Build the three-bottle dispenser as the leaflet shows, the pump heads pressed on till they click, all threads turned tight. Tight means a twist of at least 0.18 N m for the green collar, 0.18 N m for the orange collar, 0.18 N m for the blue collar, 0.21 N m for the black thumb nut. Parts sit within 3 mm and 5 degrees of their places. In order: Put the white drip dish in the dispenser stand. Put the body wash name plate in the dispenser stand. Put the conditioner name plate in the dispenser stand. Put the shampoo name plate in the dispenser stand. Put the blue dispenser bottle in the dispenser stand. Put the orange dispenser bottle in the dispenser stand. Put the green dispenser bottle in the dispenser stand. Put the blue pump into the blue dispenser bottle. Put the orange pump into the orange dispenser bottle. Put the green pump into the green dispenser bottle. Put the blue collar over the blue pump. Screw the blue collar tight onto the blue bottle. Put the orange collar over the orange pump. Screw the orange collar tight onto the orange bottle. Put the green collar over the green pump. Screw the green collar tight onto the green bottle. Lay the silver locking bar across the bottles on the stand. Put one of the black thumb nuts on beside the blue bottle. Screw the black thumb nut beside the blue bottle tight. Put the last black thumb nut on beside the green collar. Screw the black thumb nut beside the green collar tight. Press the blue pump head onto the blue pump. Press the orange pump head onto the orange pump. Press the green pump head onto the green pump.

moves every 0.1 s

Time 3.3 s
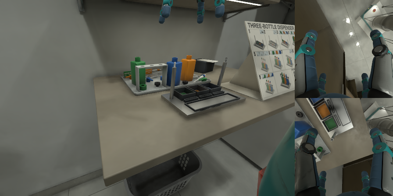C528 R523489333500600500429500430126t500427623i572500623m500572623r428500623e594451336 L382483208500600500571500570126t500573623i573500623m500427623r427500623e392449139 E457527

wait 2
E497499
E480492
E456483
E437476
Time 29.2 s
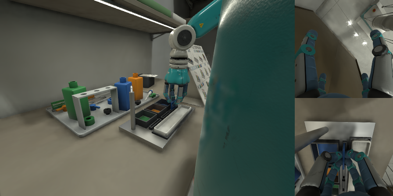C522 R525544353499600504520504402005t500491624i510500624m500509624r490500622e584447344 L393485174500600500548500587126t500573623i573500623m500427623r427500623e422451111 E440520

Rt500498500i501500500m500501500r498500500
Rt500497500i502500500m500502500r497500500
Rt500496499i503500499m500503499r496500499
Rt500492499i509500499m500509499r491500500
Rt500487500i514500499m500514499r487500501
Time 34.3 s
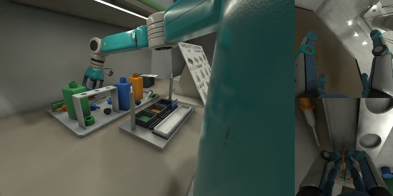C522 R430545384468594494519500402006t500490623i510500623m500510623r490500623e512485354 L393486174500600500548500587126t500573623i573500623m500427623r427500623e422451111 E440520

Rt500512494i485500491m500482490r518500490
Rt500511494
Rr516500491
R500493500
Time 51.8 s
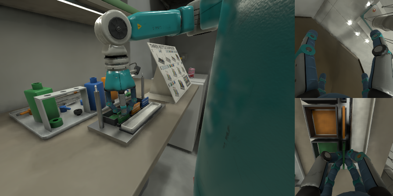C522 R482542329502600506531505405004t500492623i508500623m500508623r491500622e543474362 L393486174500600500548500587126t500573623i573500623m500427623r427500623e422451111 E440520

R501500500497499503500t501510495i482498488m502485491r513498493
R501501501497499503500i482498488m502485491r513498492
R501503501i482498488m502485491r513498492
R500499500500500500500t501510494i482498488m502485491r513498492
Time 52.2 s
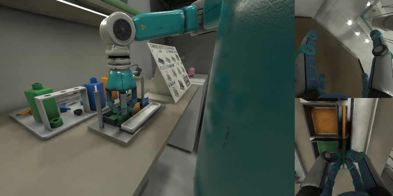C522 R482542329499600503532503405003t500492623i508500623m500508623r491500622e546473362 L393486174500600500548500587126t500573623i573500623m500427623r427500623e422451111 E440520

R501498500i482498488m502485491r513498492
Rt501510494i482498488m502485491r513498492
R501499500i482498489m502485491r513498493
Ri482498489m502485491r513498493
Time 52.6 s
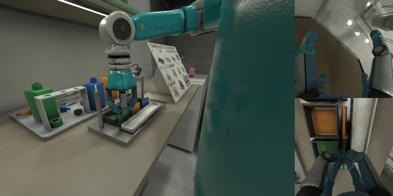C522 R482542330499600503532503405003t500492623i508500623m500508623r491500622e546473362 L393486174500600500548500587126t500573623i573500623m500427623r427500623e422451111 E440520

Ri482498489m502485491r513498493
Ri482498488m502485491r513498492
R501495500i482498488m502485491r513498492
R501493500i482498488m502485491r513498492
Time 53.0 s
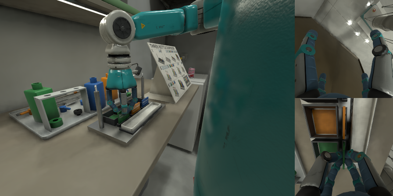C522 R482541330499600503532503405003t500492623i508500623m500508623r491500622e546473362 L393486174500600500548500587126t500573623i573500623m500427623r427500623e422451111 E440520

R501494500i482498489m502485491r512498493
Rt501510495i482498489m502485491r512498493
Rt501510495i482498489m502485491r512498493
R500499499i482498488m502485491r513498492
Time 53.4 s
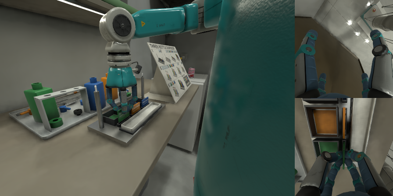C522 R482540330499600503532503405004t500491623i508500623m500508623r491500622e546472362 L393486174500600500548500587126t500573623i573500623m500427623r427500623e422451111 E440520

Ri482498488m502485491r512498492
R500499499501500500500t501511494i482498488m502485491r512498492
R500499499503500499500t501511494i482498489m502485491r512498493
R500499499504499498500t501511494i482498488m502485491r512498493
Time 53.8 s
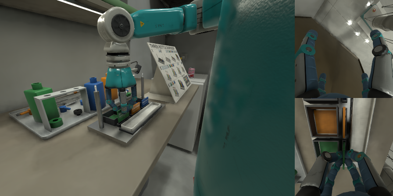C522 R482540329500600506532505405003t500492623i508500623m500508623r491500622e545473362 L393486174500600500548500587126t500573623i573500623m500427623r427500623e422451111 E440520

R500499499503499498500t501510494i482498488m502485491r512498493
R500500499502500499500i482498488m502485491r512498493
Rt501511494i482498488m502485491r512498493
R501501499t501511494i482498488m502485491r512498493
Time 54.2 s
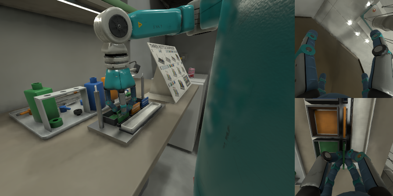C522 R482541329502600508532507406003t500492623i508500623m500508623r491500622e543474362 L393486174500600500548500587126t500573623i573500623m500427623r427500623e422451111 E440520

R501502499t501510494i482498488m502486491r512498493
R500502499499500501500t501511494i482498488m502486491r512498493
R500501500497500502500t501511494i482498488m502486491r512498493
R501500501496500503500t501511494i482498488m502486491r512498493
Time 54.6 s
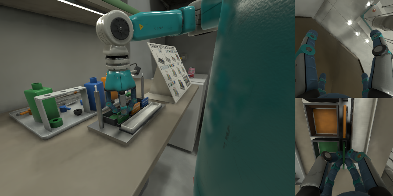C522 R482542329500600505532505405003t500492623i508500623m500508622r491500622e544474362 L393486174500600500548500587126t500573623i573500623m500427623r427500623e422451111 E440520

R502501501496499503500t501511494i482498488m502486491r512498493
R502502500t501511494i482498488m502486491r512498493
R501503500t501511494i482498489m502486492r512497494
R500503500t501511494i482498489m502486492r512497494
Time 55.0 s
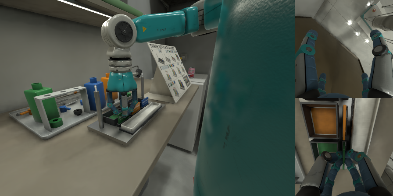C522 R482543330498600502533503406003t500492623i508500623m500508622r491500622e547474362 L393486174500600500548500587126t500573623i573500623m500427623r427500623e422451111 E440520

R500502500t501511494i482498488m502486492r512497493
Rt501511494i482498489m502486492r512497493
Rt501511494i482497489m502486492r512497493
Rt501511494i482497488m502486492r512497493
Rt501511494i482497488m503486492r512497493
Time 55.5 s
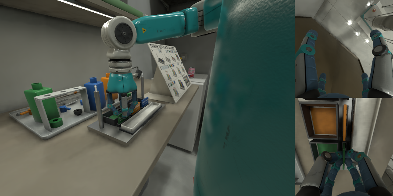C522 R482544330498600502533503406003t500492623i508500623m500508622r491500622e546474362 L393486174500600500548500587126t500573623i573500623m500427623r427500623e422451111 E440520

Rt501508496i486498492m502489494r509498495
Rt500503499i495499498m501496499r503499499
Rt500499500i501500500m500501500r499500500
Rt500498500i502500500m500502500r498500500
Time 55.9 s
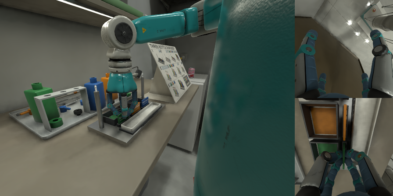C522 R482544330498600502533503406006t500490624i510500624m500510623r490500622e546474362 L393486174500600500548500587126t500573623i573500623m500427623r427500623e422451111 E440520

Rt500497499i503500499m500503499r497500499
Rt500496500i504500500m500504500r496500500
Rt500487500i514500500m500513500r486500501
Rt500476499i522500499m500521500r478500501
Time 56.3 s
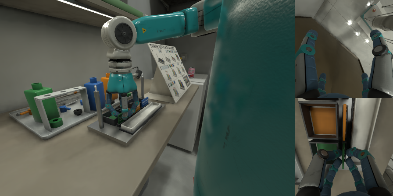C522 R482544330498600502533503406021t500483623i518500623m500517623r482500622e546474362 L393486174500600500548500587126t500573623i573500623m500427623r427500623e422451111 E440520

Rt500474499i517500500m500517501r483500501
Rt500486499m500511500r487500500
Rt500499500m500504500r491500500
Rt500505501i501500500r498500500
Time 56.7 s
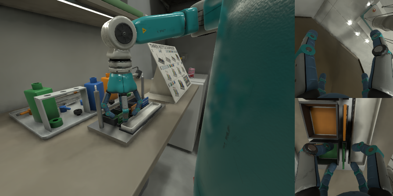C522 R482544330498600502533503406052t500465622i531500623m500531623r467500623e546474362 L393486174500600500548500587126t500573623i573500623m500427623r427500623e422451111 E440520

Rr501500501
hold
hold
Rr501500500
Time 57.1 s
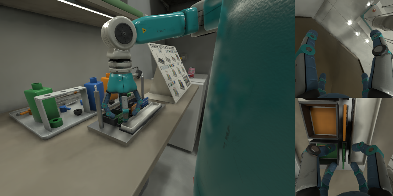C522 R482544330498600502533503406049t500469623i531500623m500531623r468500624e546474362 L393486174500600500548500587126t500573623i573500623m500427623r427500623e422451111 E440520

R501497500
R501489500
R499480502500501501500
R494473510500504503500
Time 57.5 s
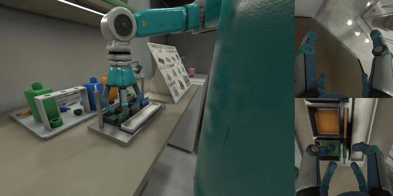C522 R482538331497600502532503405049t500469623i531500623m500531623r468500623e547472362 L393486174500600500548500587126t500573623i573500623m500427623r427500623e422451111 E440520

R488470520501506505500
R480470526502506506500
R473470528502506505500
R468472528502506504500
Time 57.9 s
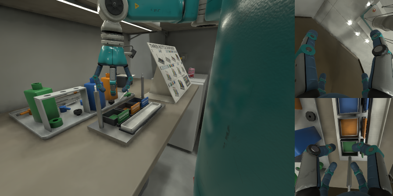C522 R471526342490599505522508403049t500469623i531500623m500531623r468500623e547468361 L393486174500600500548500587126t500573623i573500623m500427623r427500623e422451111 E440520

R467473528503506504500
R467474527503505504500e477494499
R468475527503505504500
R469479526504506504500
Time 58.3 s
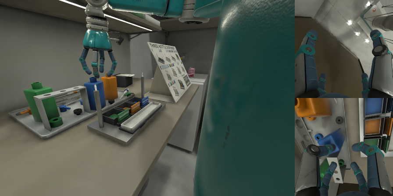C522 R456515354485598510514513402049t500469623i531500623m500531623r468500623e538466361 L393485174500600500548500587126t500573623i573500623m500427623r427500623e422451111 E440520

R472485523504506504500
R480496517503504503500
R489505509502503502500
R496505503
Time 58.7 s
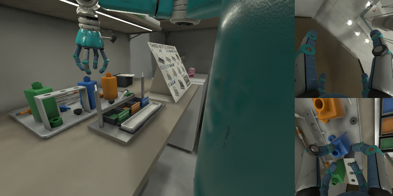C522 R448514360482597515507516402049t500469623i531500623m500531623r468500623e531467360 L393485174500600500548500587126t500573623i573500623m500427623r427500623e422451111 E440520

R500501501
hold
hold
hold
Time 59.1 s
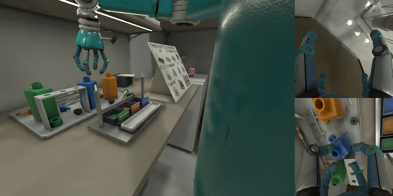C522 R448515360482597515507517402049t500469623i531500623m500531623r468500623e531467360 L393485174500600500548500587126t500573623i573500623m500427623r427500623e422451111 E440520

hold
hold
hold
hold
